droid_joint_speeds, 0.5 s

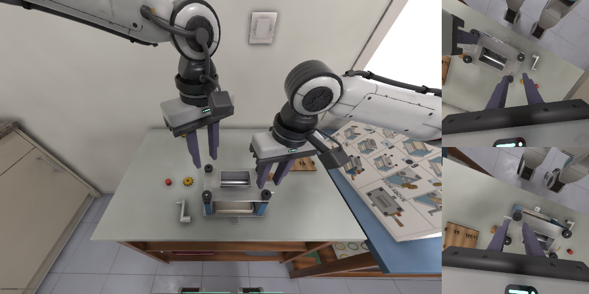R joints 87 38 -77 121 94 -101 -109, 362 -129 172, 1 0 -100, -21 98 0, 37. L joints 136 12 -123 102 -46 68 101, 393 40 234, -1 1 -100, -57 82 1, 37. Torso joints 354. Base. Head 0 46. Camera 151 0 524, 70 0 -72, 0 -100 0

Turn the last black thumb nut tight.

[-0.04, 0.03, -0.03, 0.11, -0.04, 0.04, -1.49, 0.71, -0.19, -0.21, -0.34, -0.18, 0.03, -0.34, 1.36, 0.71, 0.006, 0.000, 0.000, 0.000, 0.00, 0.00]
